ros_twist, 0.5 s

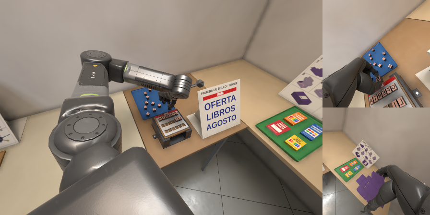R 539 -216 646, 0 0 -100, 100 0 0, 96, tips 15 -12 123, 21 106 124, 4 106 125, -13 107 122, -28 104 102. L 369 417 138, 0 1 -100, -26 -97 -1, 5, tips 15 -32 124, 16 -60 125, 7 -45 64, -10 -42 57, -22 -41 51. Base. Head 52 47. Camera 41 65 623, 42 54 -73, 79 -61 0

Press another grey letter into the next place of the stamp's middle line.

right_twist: {linear: {x: 0.000, y: -0.001, z: 0.000}, angular: {x: 0.00, y: 0.00, z: 0.00}}
right_gripper: {position: 0.096}
right_thumb: {thumb_x: 0.000, thumb_y: 0.000, thumb_z: 0.000}
right_index: {index_x: 0.000, index_y: 0.000, index_z: 0.000}
right_middle: {middle_x: 0.000, middle_y: 0.000, middle_z: 0.000}
right_ring: {ring_x: 0.000, ring_y: 0.000, ring_z: 0.000}
right_little: {little_x: 0.000, little_y: 0.000, little_z: 0.000}
left_twist: {linear: {x: -0.048, y: -0.106, z: -0.022}, angular: {x: 0.00, y: 0.00, z: 0.04}}
left_gripper: {position: 0.000}
left_thumb: {thumb_x: 0.000, thumb_y: 0.000, thumb_z: 0.000}
left_index: {index_x: 0.000, index_y: 0.000, index_z: 0.000}
left_middle: {middle_x: 0.000, middle_y: 0.000, middle_z: 0.000}
left_ring: {ring_x: -0.002, ring_y: -0.003, ring_z: -0.003}
left_little: {little_x: 0.000, little_y: 0.000, little_z: 0.000}
cmd_vel: {linear: {x: 0.000, y: 0.000}, angular: {z: 0.000}}
head: {pan: 0.00, tilt: 0.00}
